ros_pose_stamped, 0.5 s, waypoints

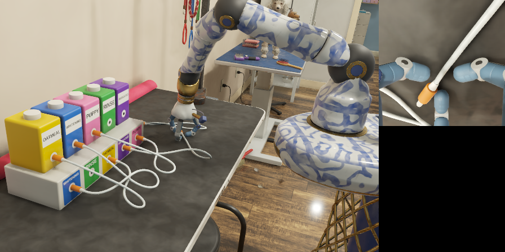R 476 -311 0, 5 -11 -99, 97 25 3, 31, tips 0 -24 132, 20 12 132, -20 11 132. Base. Camera 529 910 582, -6 -91 -40, -100 4 7
pose: {position: {x: 0.4760, y: -0.3108, z: 0.0004}, orientation: {x: 0.613, y: 0.787, z: -0.025, w: 0.054}}
gripper: {position: 0.0307}
thumb: {thumb_x: 0.0000, thumb_y: -0.0236, thumb_z: 0.1323}
index: {index_x: 0.0202, index_y: 0.0117, index_z: 0.1316}
middle: {middle_x: -0.0202, middle_y: 0.0112, middle_z: 0.1322}
base: {forward: 0.0000, left: 0.0000, turn_left: 0.000}

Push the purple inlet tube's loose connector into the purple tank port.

pose: {position: {x: 0.4760, y: -0.3110, z: -0.0040}, orientation: {x: 0.612, y: 0.788, z: -0.025, w: 0.056}}
gripper: {position: 0.0222}
thumb: {thumb_x: 0.0000, thumb_y: -0.0185, thumb_z: 0.1330}
index: {index_x: 0.0171, index_y: 0.0105, index_z: 0.1329}
middle: {middle_x: -0.0162, middle_y: 0.0092, middle_z: 0.1332}
base: {forward: 0.0001, left: -0.0001, turn_left: 0.000}
